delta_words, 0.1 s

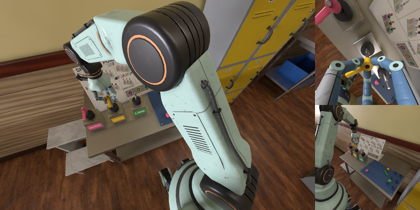R -248 484 365, 0 100 0, 66 0 75, 17, tips 0 -17 146, 15 9 146, -14 8 146. Base. Head -21 57. Camera 703, 0 84 55, 100 0 0

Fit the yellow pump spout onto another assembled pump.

R down 12 close 15t500516492i482489489m517488489 B500500500
